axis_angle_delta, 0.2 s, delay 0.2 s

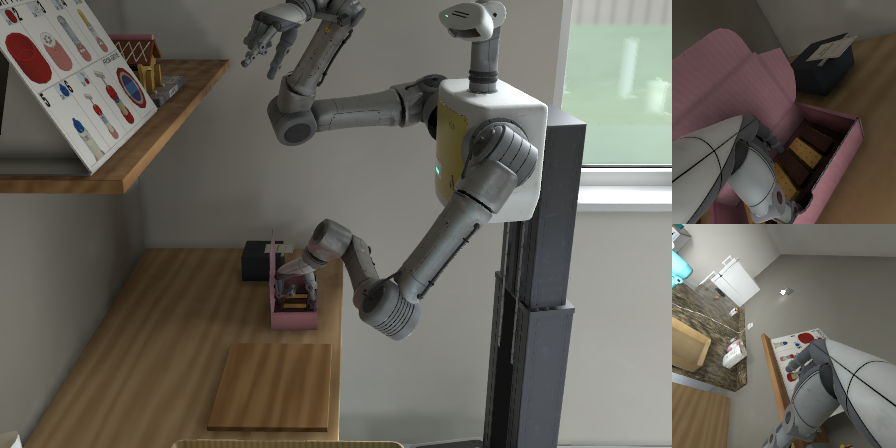R 558 99 1509, 46 14 -88, 53 75 40, 68, tips 9 -6 134, 17 108 136, 7 47 80, -10 44 72. L 482 -119 862, 0 0 -100, -87 50 0, 51, tips 11 -5 133, 17 -97 136, 7 -47 80, -11 -44 71. Base. Camera 661 1626 1784, -15 -92 -37, -99 17 -1

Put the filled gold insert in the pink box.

right position: 0.0 0.0 0.1; rotation: -0.64 -0.76 -0.13 0.3; gripper: 6.8; thumb: 0.0 0.0 0.0; index: 0.0 0.0 0.0; middle: 0.0 0.0 0.0; ring: -0.1 -0.1 0.0
left position: -0.1 0.0 3.8; rotation: 0.97 0.23 0.07 0.1; thumb: 0.0 0.0 0.0; index: 0.0 0.1 0.0; middle: 0.0 0.0 0.0; ring: 0.0 0.1 0.1
base: 0.0 0.0 0.0
